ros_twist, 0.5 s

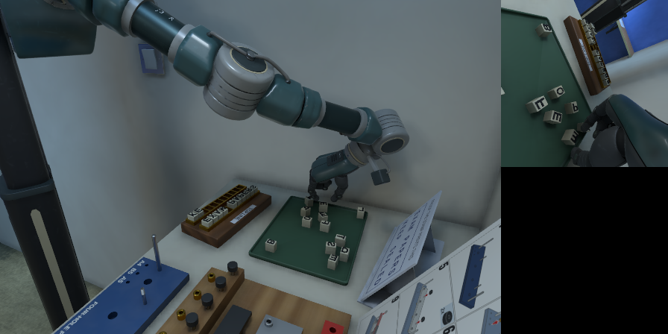R 492 -383 43, 26 25 -93, -73 69 -1, 14, tips 15 26 124, 15 68 125, 6 43 74, -10 40 66, -21 39 59. Base. Camera -39 -849 439, 51 76 -41, 82 -57 -2

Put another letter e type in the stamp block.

twist: {linear: {x: 0.000, y: 0.003, z: -0.032}, angular: {x: -0.01, y: -0.01, z: 0.01}}
gripper: {position: 0.010}
thumb: {thumb_x: -0.001, thumb_y: 0.007, thumb_z: 0.000}
index: {index_x: 0.001, index_y: -0.007, index_z: 0.000}
middle: {middle_x: 0.000, middle_y: 0.000, middle_z: 0.000}
ring: {ring_x: 0.000, ring_y: 0.000, ring_z: 0.000}
little: {little_x: 0.000, little_y: 0.000, little_z: 0.000}
cmd_vel: {linear: {x: 0.000, y: 0.000}, angular: {z: 0.000}}
